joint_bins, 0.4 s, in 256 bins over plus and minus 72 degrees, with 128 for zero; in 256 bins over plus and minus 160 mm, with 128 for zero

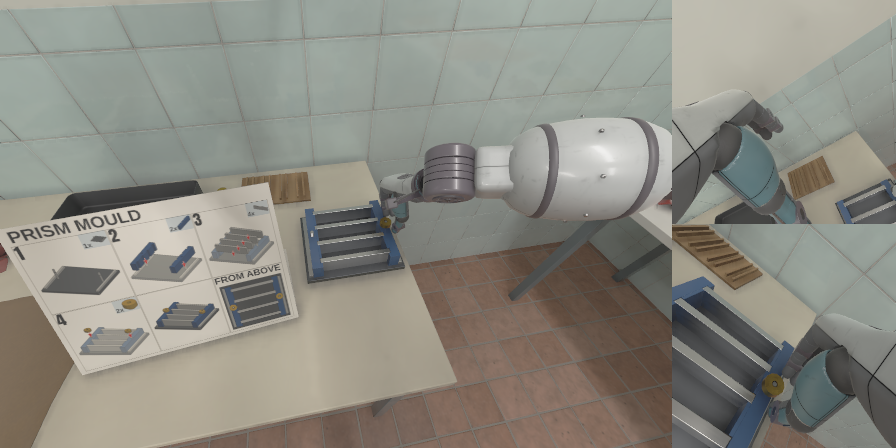R joints 115 66 -107 129 43 -62 71, 620 -249 74, -1 -3 -100, 100 9 -2, 36, tips 22 32 154, 22 91 155, 5 85 154. L joints 130 16 -59 96 69 -115 69, 664 -78 588, 0 0 -100, -100 0 0, 119, tips 22 14 152, 30 -130 154, 6 -130 154. Torso joints 460. Base. Head -11 49. Camera 202 -21 575, 65 -13 -75, -20 -98 0

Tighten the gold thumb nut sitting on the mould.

136 133 120 118 169 159 51 64 128 128 128 129 125 127 128 128 128 128 127 127 127 128 128 128 255 128 128 128 128 128 128 128 128 128 128 128 129 129 128 128
